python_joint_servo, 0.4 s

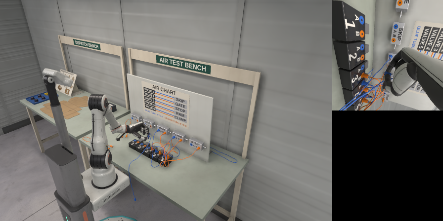R joints -35 11 138 -122 65 62, 558 60 999, 35 -78 -51, 92 38 5, 0, tips 23 51 154, 26 79 157, 9 64 89, -15 61 79, -32 60 72. Torso joints 547. Base. Camera -538 -1063 2063, 67 58 -46, 64 -77 -2
arm.servo_j([-0.605, 0.186, 2.415, -2.130, 1.140, 1.077])
arm.gripper.move(0.000)
arm.move_thumb(0.023, 0.051, 0.154)
arm.move_index(0.026, 0.079, 0.157)
arm.move_middle(0.009, 0.064, 0.089)
arm.move_ring(-0.015, 0.061, 0.079)
arm.move_little(-0.032, 0.060, 0.072)
torso.move(0.547)
base.move(0.000, 0.000, 0.000)

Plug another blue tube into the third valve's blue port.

arm.servo_j([-0.657, 0.317, 2.422, -2.295, 1.344, 1.069])
arm.move_thumb(0.027, 0.072, 0.143)
arm.move_index(0.030, 0.059, 0.144)
arm.move_ring(-0.015, 0.062, 0.078)
arm.move_little(-0.031, 0.060, 0.072)
